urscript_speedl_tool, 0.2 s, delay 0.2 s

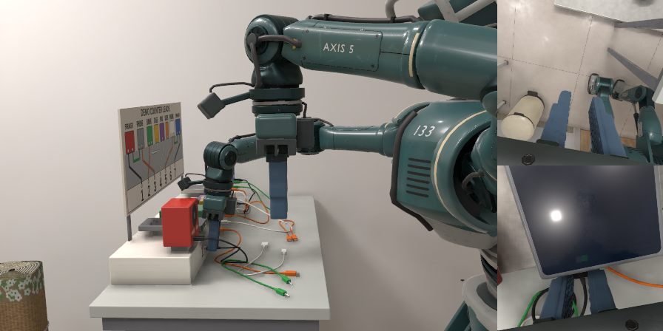R -93 353 1185, -12 99 1, 9 0 100, 16. L 35 150 663, 0 100 0, 9 0 100, 22. Base. Camera 392, 0 14 99, 100 3 0

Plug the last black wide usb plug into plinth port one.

speedl(in_tool([0.020, -0.002, 0.007, 0.00, 0.00, 0.00]), a=5) # right
rq_move(255) # right
speedl(in_tool([0.000, 0.000, 0.000, 0.00, 0.00, 0.00]), a=5) # left
rq_move(205) # left
set_base([0.000, 0.000, 0.00])
